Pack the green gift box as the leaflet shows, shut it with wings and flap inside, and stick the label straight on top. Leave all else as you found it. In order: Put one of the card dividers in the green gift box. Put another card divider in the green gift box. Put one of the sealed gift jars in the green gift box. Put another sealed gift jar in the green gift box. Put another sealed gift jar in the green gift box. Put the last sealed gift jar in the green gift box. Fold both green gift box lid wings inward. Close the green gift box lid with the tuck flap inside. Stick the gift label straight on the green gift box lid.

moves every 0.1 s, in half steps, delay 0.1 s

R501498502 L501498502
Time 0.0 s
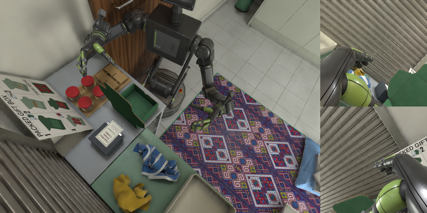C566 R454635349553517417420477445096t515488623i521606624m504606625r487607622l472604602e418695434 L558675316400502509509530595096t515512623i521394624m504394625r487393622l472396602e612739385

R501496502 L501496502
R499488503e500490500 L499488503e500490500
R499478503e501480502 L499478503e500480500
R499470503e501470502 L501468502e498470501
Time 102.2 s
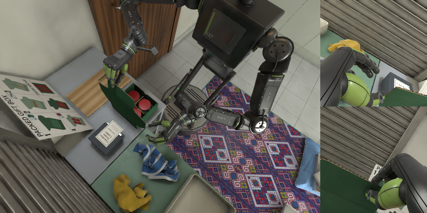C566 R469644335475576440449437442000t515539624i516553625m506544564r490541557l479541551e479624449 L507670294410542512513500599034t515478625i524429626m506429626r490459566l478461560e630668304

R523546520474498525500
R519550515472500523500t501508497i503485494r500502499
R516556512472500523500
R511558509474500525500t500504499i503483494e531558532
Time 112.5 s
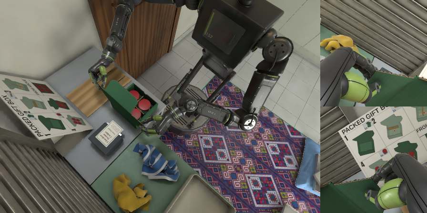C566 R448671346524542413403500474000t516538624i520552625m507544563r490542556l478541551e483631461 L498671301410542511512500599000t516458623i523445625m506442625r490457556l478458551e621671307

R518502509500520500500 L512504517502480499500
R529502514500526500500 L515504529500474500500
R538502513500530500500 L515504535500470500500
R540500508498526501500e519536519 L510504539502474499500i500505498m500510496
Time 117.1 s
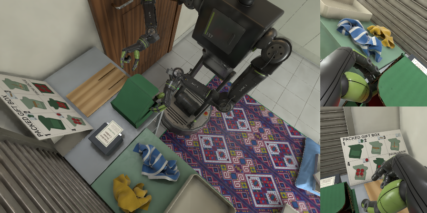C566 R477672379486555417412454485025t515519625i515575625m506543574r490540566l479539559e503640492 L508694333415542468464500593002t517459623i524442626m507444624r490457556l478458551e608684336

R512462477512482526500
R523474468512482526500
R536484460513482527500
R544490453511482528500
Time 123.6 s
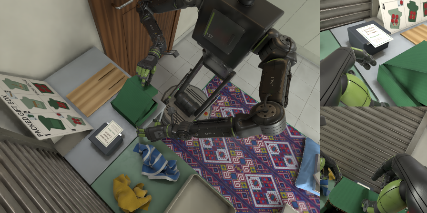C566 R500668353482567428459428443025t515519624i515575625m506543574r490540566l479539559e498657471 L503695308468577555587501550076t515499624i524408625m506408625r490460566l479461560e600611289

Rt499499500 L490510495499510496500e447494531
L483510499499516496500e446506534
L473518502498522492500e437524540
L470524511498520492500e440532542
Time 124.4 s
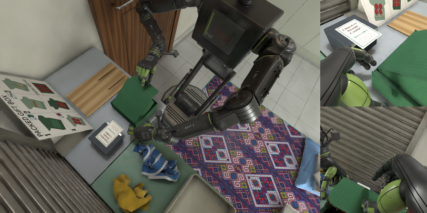C566 R500668353482567428459428443025t515519624i515575625m506543574r490540566l479539559e498657471 L494701310486580558595494531076t515499624i524408625m506408625r490460566l479461560e584616299

hold
hold
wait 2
L505502503
Rt500499500
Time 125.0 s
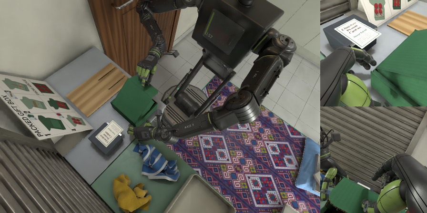C566 R501668353482567428459428443025t515519624i515575625m506543574r490540566l479539559e498657471 L494702310486580558595495531076t515499624i524408625m506408625r490460566l479461560e585616299

hold
L502500499
hold
R503502497498504501500 L504502501
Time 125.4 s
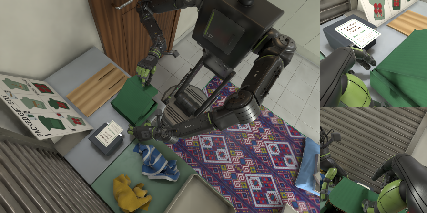C566 R501668352482567428459428443025t515519624i515575625m506543574r490540566l479539559e498657471 L494701311486580558595495531076t515499624i524408625m506408625r490460566l479461560e585616298

R501516496494512502500 L509506508498502501500
R498530494490520503500 L512508513
R496532493490522503500t500499500
R495526491490520503500
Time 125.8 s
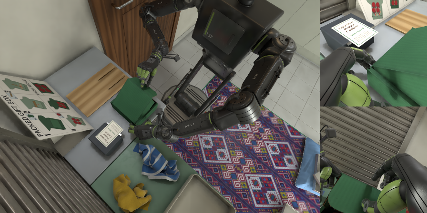C566 R499673352472563427454425452024t515520624i515575625m506543574r490540566l479539559e505666469 L495702312486581557595495530076t515499624i524408625m506408625r490460566l479461560e585616298

R495522489492518502500t500499500 L503502501
R495520489493518504500
R493518490495516504500t500498500
R495518489496510501500
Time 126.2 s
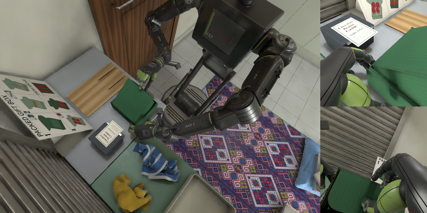C566 R498676351463559428451422462024t515520624i515575625m506543574r490540566l479539559e511672466 L495702313486581557595495530076t515499624i524408625m506408625r490460566l479461560e585616298

R495514489496506501500
R495512489t500498501e491488513
Re486484517
Rt500500501i501498500
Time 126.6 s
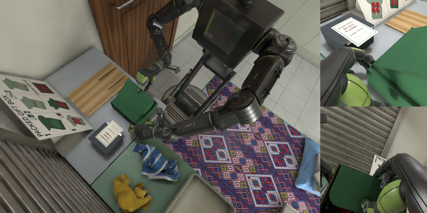C566 R496679349460557428450421465026t515518624i515576625m506544574r490540566l479539559e513675464 L495702313486581557595495530076t515499624i524408625m506408625r490460566l479461560e585616298

R501502497t500506499i501494499m500500499r500500499l500500499
Rt500510498i501490498m500500497r500500497l500500497
Rt500508499i501492499
R502506499i500493499m500500497r500500497
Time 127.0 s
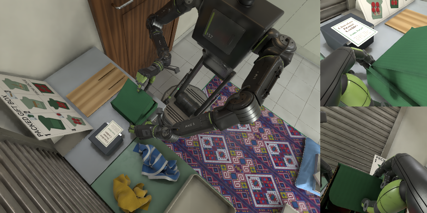C566 R496679349460557428450421465022t515521624i515573625m506544573r490540564l479540558e513675464 L495702313486581557595495530076t515499624i524408625m506408625r490460566l479461560e585616298

R501512502t500503500i500496500m500500497r500500497l500500498
R501522502t500501500i500497500m500500497l500500498
R500530500t499500500i500499500m500500497r500501498l500501498
R503532501t499499500m500500499r500501500l500501500
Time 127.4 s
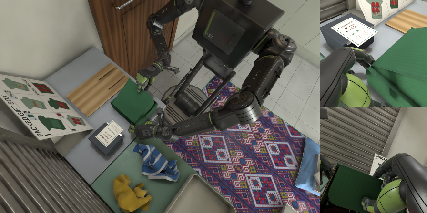C566 R496682349460557428450421465021t516522624i515572625m506544569r490540561l479540555e514675465 L495702313486581557595495530076t515499624i524408625m506408625r490460566l479461560e585616298

R505532503m500500501r500501501l500500501
R506528505i500499500m500500502r500500502l500499502
R507524502t499499500i499500500m500500503r500500502
R504516501l501500502
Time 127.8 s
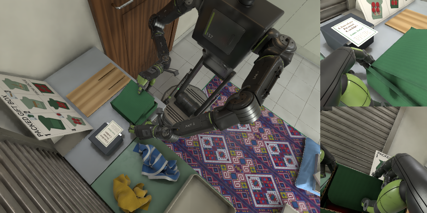C566 R496687351460557428450421465023t516520624i515573625m506544569r490541562l478540556e516676466 L495702313486581557595495530076t515499624i524408625m506408625r490460566l479461560e585616298

Rm500500502r500500502
Rt499500500i500499500m500500502
Ri501499500
R501502497502500499500
R502500499508500498500t500501500i500499500m500501500
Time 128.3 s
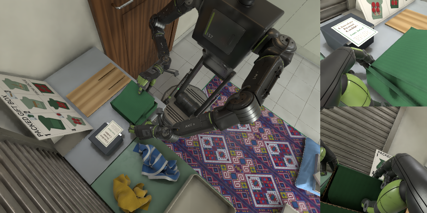C566 R497689351460557428450421465024t515520624i515575625m506543572r490541564l479540558e517677466 L495702313486581557595495530076t515499624i524407625m506408625r490460566l479461560e585616298

R503500501515500493500t500499500i499501500m500500499
R505500503521500487500t500497500i499502500
R508502506529500485500
R508506506531500484500 Li500501500
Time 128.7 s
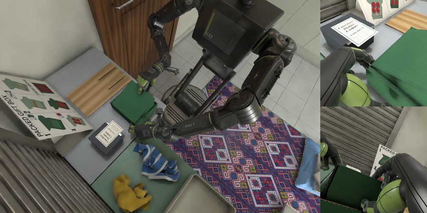C566 R497689352464567435446428457027t516518624i515577626m506543571r490541564l479540558e514675466 L495702312486581557595495530076t515499624i524407625m506408625r490460566l479461560e585616298

R510510505530500482500
R510518505529500485500e465470502
R510524505524500488500e473474506
R509528503516500491500i501496500e486480515
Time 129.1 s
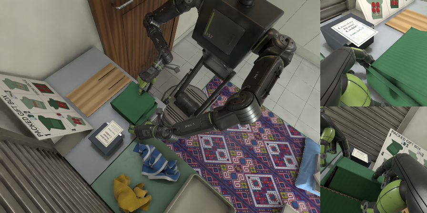C566 R499692354473583452438447442030t516517624i514580626m506543571r490541564l479540558e508672462 L495702312486581557595495530076t515499624i524408625m506408625r490460566l479461560e585616298

R507530502508500493500e494486521
R507528502i501495499e497488524
R506524500502500499500i500495499
R504520499i500495499
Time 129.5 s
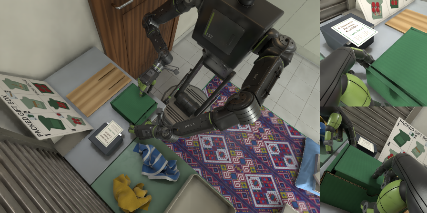C566 R500698355477588458436454439030t516516624i515579626m506543571r490541564l479540558e507672461 L495702313486581557595495530076t515499624i524408625m506408625r490460566l479461560e585616298

R504520499
Ri500496500
R504508501 Li500502501
R502492499 Li500502501
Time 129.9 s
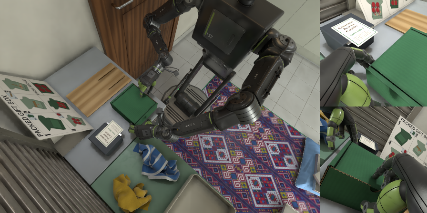C566 R500700355477588458436454439030t516516624i514579625m506543571r490541564l479540558e508672461 L495702313486581557595495530076t515499624i524407625m506408625r490460566l479461560e585616298

R499472504i501494500
R493450517
R488440529i500501500m500500502r500500501l500500501
R488448529i500503500m500500503l500499501 Li500501500
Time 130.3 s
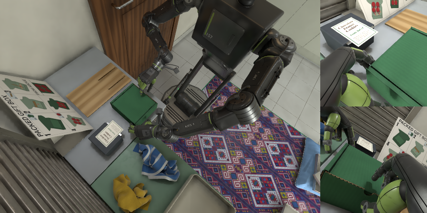C566 R499694357477588459436455438027t516516624i515574625m506543571r490541564l479540558e506670463 L495702312486581557595495530076t515499624i524408626m506408625r490460566l479461560e585616298

R491464524r500500501
R495482512r500500501l500499501
R503494501l500500501
hold
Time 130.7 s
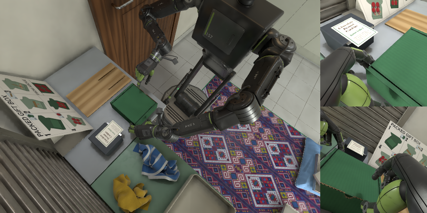C566 R496686363478588459436455438029t516517624i515577625m506543574r491541565l479539559e502664467 L495702313486581557595495530076t515499624i523408626m506408625r490460566l479461560e585616298

Li501501499
hold
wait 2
R502504499
hold
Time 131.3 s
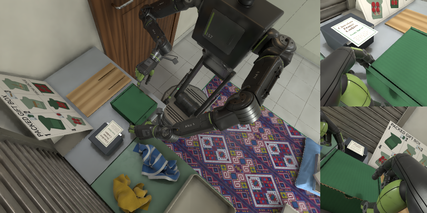C566 R497686363477588459436455438029t516517624i515577625m506543574r491541566l479539560e502664467 L495702313486581557595495530076t515499624i524408625m506408625r490460566l479461560e585616298

Li500502501
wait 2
Rt499499500i500502500m500500501
Rt499493501i502509502m500501512
Rt499483501i504517501m499511532
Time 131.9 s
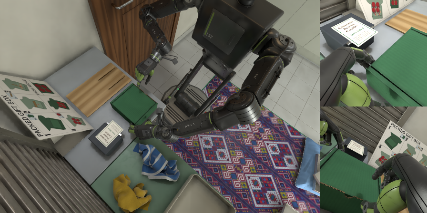C566 R496686363477588459436455438030t515516624i515578625m506543574r491541566l479539560e503664468 L495702312486581557595495530076t515499624i524408625m506408625r490460566l479461560e585616298

Rt500476499i505524499m499539547
Rt500478497i506517498m500560538
Ri505511498m501546519 Li499501500
Rt500494499i504505499m501526502
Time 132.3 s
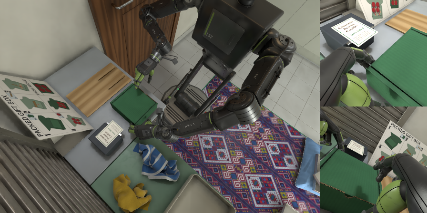C566 R496686363477588459436455438089t515492624i521602625m505588625r491541566l479539560e503664468 L495702312486581557595495530076t515499624i524408625m506408625r490460566l479461560e585616298

Rm501511499
hold
hold
R497498476499502504500t500511501i500488501m500487500e490486503 L505482496i501502500e486486510
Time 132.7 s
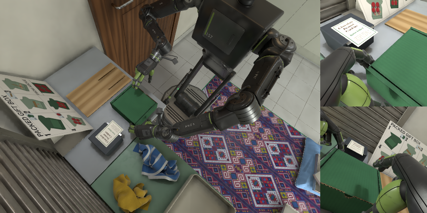C566 R496686363477588459436455438096t515488623i524606624m506606625r491541566l479539560e503664468 L495702313486581557595495530076t515499624i523408625m506408625r490460566l479461560e585616298

R488494454499502511500m500487500 L504460492t500492500i501501500m500506500e490470507
R479492431498502515500t500514500i500487500m500487500 L507444487501498502500t500486500i501500500m500512500e496460501
R472490417498504520500t500512500i500489500m500488500 L512444486503496501500t500487500i500499500m500512500e504454501
R470488411498504521500t500513500i500487500m500488500 L524456484503488503500t500488500m500512500e517460493
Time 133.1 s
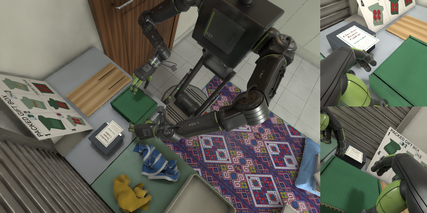C566 R492684351469586458439449440076t515501624i524592625m506592625r491541566l479539560e502667458 L495693311485581557595496532063t515490624i524408625m506416625r490460566l479461560e588611296

R470490409498504521500t500514500i500487500m500488500 L542474487506478505500t500490500m500512500
R468488409498504520500t500512500i500488500m500488500 L550482487506472506500t500491500m500512500
R470488411498504520500t500510500i500489500m500489500 L555488487507470508500t500491500m500512500
R468488411496504522500t500508500i500495500m500495500e498494440 L557492489507470508500t500492500m500512500
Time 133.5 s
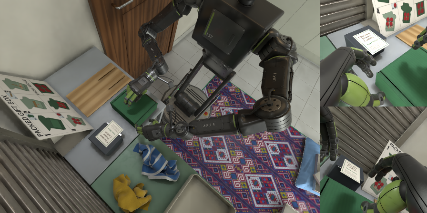C566 R484682331456580459445440442045t515517624i524576625m506576625r491541566l479539560e503671438 L503686308472578556588498547044t515478624i524408625m506430625r490460566l479461560e601605289

R470490415496504520500t500502500i500496500m500496500e497488442 L557492489506468506500t500492500m500505500
R475492432497504516500t500502500 L555492489506468506500t500491500m500505500
R483494451498502513500i500498500 L553492490507472508500t500500499i500503500m500501499
R492498475t501507499i499495499m500496499r500500498l500500498 L544494493506478506500t500496498i500507500m500505498r500500498l500500498
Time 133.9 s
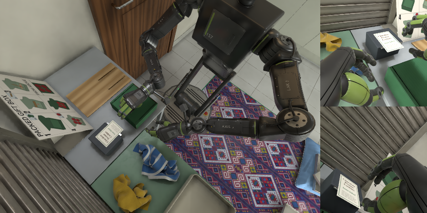C566 R477679314444572459453432445035t515521624i524571625m506571625r491541566l479539560e505670422 L515684305454573550574500567030t515468624i524408625m506439625r490460566l479461560e620611283

R500500494t500502500i500499500m500499500r499500500l500500499 L532496494506484505500t500499500i500510500m500502500r500500501l500501500
Rt500500501i500501500m500501500l501500500 L518498497503490503500t500500501i500512500r500500501
Rt500497501l500500501 Li500512500r500500501l500500501
Rr500500501 Lt500499500i500512500
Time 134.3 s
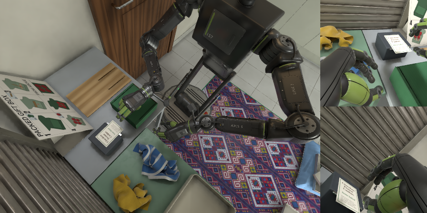C566 R476679313443571459454430445031t515524625i524570625m506570625r490541565l479539559e505670419 L520683304447570547566500575022t515468624i524420625m506441625r490460566l479462560e631616282

Lt500497500i500512500
Li500512500
Li500512500
Lt500496499i500501499m500503499r500500499l500500499
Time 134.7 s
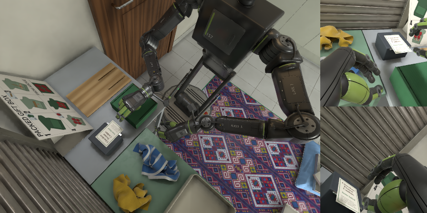C566 R476679313443571459454430445034t515522625i524571625m506571625r490541566l478539560e505670419 L520683303447571547566500575013t515466624i524435626m506441625r490460566l479461560e631616282

Lt501489497i499502499m500506498r500500497l500500497
R499514496 Lt500499500i500502500m500501500r499500500l501500500
R491534492499502504500 Lt500495498i499507499m500502499r500500499l501500499
R484552488497502505500 Lt499506502i500502501m500496502r500500502l500500502
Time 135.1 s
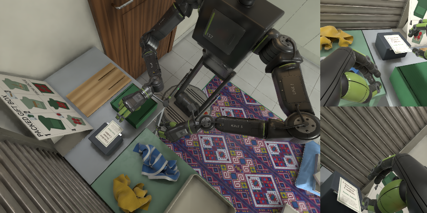C566 R475681312442570459454430445034t515522625i524571625m506571625r490541566l478539560e506670419 L520683304447571547566500575003t516460623i523439625m506445624r490460565l479461558e631616282

R480562483495502506500e506508506 Li500501500m500497501l500500501
R478556482495502506500 Li501500501
R478544482
R481530485t500505499i500496500m500496500
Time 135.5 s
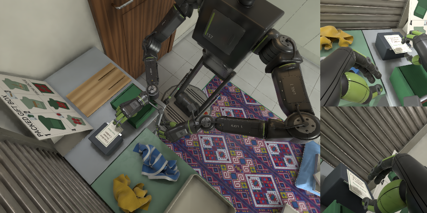C566 R470693309439567458456427448034t515522625i524571625m506571625r490541566l478539560e509672417 L520683303447571547566500575008t515464624i524441625m506442625r490460566l479461559e631616282

R484518490
R492512494t500502499i500499500m500499500
R499506496t500505500i500499500m500499500r500500499
Rt500501500i500499500m500499500r500499500
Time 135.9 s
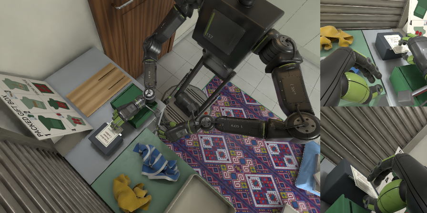C566 R467697307439567458456427448027t515526624i524568625m506568625r490541566l478539560e510672414 L520683304447571547566500575008t515465624i524442626m506442625r490460566l479461559e631616282

Rt500504499i499497499m500497499r500500499l501500499
Rt500502500i500496500m500496500r500500501l501500500
Ri500496500m500496500
Rm500497501
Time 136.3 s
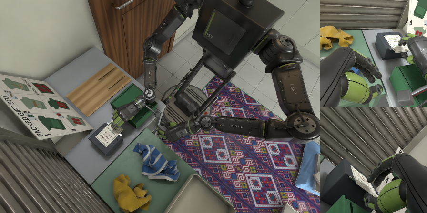C566 R467697306439567458456427448020t515530624i524565625m506565625r490540566l479539559e510672414 L520683304447571547566500575008t515465624i524442626m506442625r490460566l479461559e631616282

Rt500502500i500496500m500496500
Rt500503500i500496500m500496500
Ri500496500m500495500
Rt499503500i500496500m500496500
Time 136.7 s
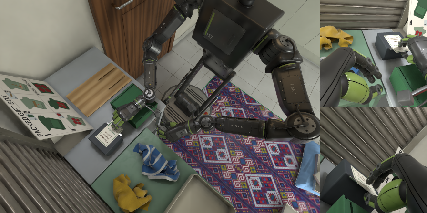C566 R467697307439567458456427448013t516532624i524560625m506560625r490540566l479539560e510672414 L520683303447571547566500575008t515465624i524442626m506442625r490460566l479461559e631616282

Rt499503500i500496500m500495500
Rt500503500i500496500m500495500
Rt500503500i500495500m500495500
Rt500503500i500495500m500495500
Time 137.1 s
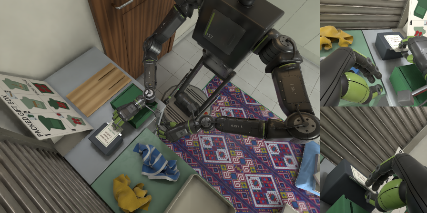C566 R467697307439567458456427448005t515535624i524555625m506554625r490540566l479539560e510672414 L520683303447571547566500575008t515465624i524442626m506442625r490460566l479461559e631616282

Rt500504500i500498500
Ri500501500m500499500
Rt501506498i499496498m500497498r500500499
Rt501511496i498492497m499494496r500500497l500500498
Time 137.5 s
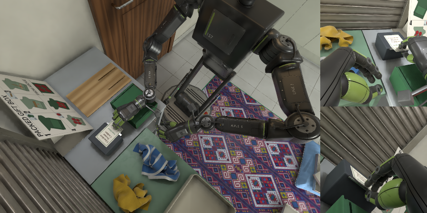C566 R467696307439567458456427448002t515537625i524555626m506553626r490540566l479539560e510672414 L520683304447571547566500575008t515465624i524442626m506442625r490460566l479461559e631616282

Rt502516494i497489496m499491495
Rr500500497l501500497
Rt502514495r500500497
Rm499491495r500500497l501501497
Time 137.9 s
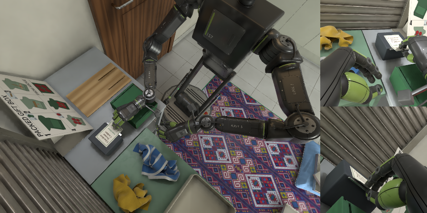C566 R467696306439567457456427448000t515539623i523553625m506552625r490540563l479539557e510672414 L520683303447571547566500575008t515465624i524442626m506442625r490460566l479461559e631616282

Rr500500497
Rr500500497l500500498
R503498501l500500498
R505482503r500501497l500500498
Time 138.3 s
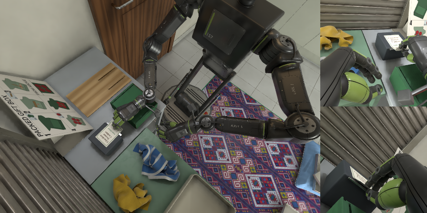C566 R467696306439567457456427448000t515539623i523553625m505552625r490540560l479540554e510672413 L520683303447570547566500575008t515465624i524442626m506442625r490460566l479461559e631616282

R505468503501500502500
R508458504499500503500
R508448504494500506500t500507497i499495498m501496498r500501498l500501499
R507434502486500510500e478490524
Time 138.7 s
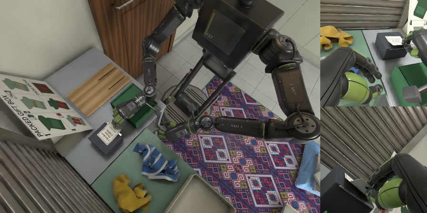C566 R467689307438566457457426449000t515540623i523551625m505550624r490541557l479540552e508671415 L520683304447571547566500575008t515465624i524442626m506442625r490460566l479461559e631616282

R513434515485500513500r499501499l500501499
R525446534485500513500r499502499l500501499
R539468557486500510500t500509497
R549488577490500507500t500510497
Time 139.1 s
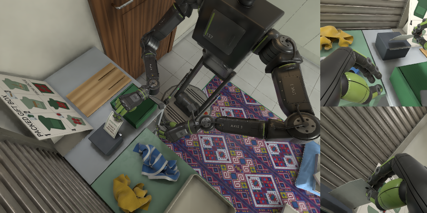C566 R471675312433555450464417457000t515539623i523551625m506550624r490543556l478541551e506671419 L520683303447570547566500575008t515465624i524442626m506442625r490460566l479461559e631616282

R554504586495500506500t500512496i499494498m499495498e497514597
R554514586497500505500t500513495i499493497m499494497e499508599
R552520580497500503500e504506595 L494504506
R551524576m500493497e507502590 L476506518
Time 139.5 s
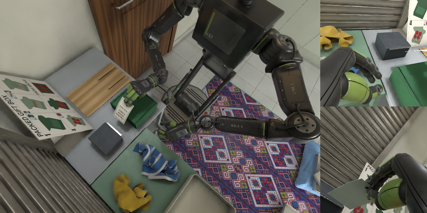C566 R482675331431550448468414461000t515540623i523551625m506550624r490543556l478542551e507675436 L519683304447571547566500575008t515465624i524442626m506442625r490460566l479461559e631616282

R540528561 L462508526
R529534539503500497500 L454508533
R522538525507500496500t499510496i499495498m499494497 L451508536
R518538517509500495500t499508498i499496499m499496498 L451508536
